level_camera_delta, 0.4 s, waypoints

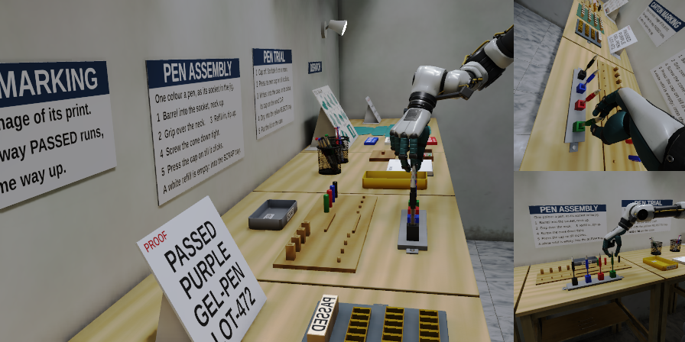R 368 263 1270, 0 100 1, -67 1 -74, 14, tips 15 32 124, 24 62 125, 6 61 125, -10 41 62, -22 40 57. Base. Camera 394, -1 20 98, 100 5 0

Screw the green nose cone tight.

R499500499499430499501t500501500i500500500r500500503l501500502 B500500500
